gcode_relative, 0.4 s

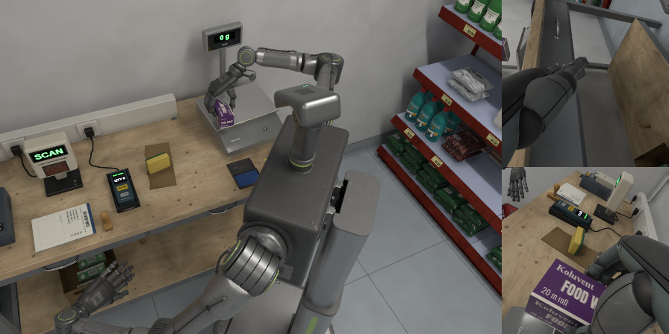R 480 -494 1093, -7 14 -99, 73 68 4, 54, tips 19 17 148, 25 89 149, 4 89 149, -15 88 145, -33 88 130. L 640 261 780, 54 -43 -72, 53 84 -10, 36, tips 66 -123 89, 32 -171 115, 5 -183 121, -21 -173 116, -47 -146 102. Camera -30 691 2230, 19 -63 -76, -94 -35 5

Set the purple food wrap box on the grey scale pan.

T1 G91 G1 X-5.0 Y-91.1 Z-11.9 A-1.1 B0.5 C-7.6 S38.9
T2 G91 G1 X0.0 Y-0.1 Z0.0
